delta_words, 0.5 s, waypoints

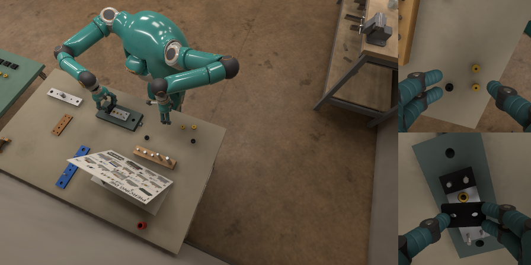R -542 1006 617, 1 100 0, 60 0 80, 37, tips 0 -26 145, 12 28 146, -12 28 146. L -177 913 496, 0 100 0, 11 0 99, 52, tips 0 35 146, 12 -34 146, -12 -34 147. Base. Camera 1983, -2 92 40, 100 2 0

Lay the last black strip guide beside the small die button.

R up 1 tipaway 0 close 15t500524490i500481494m500481494 L right 0 tipaway 0 open 1t500500499i500499500m500500500 B496475628
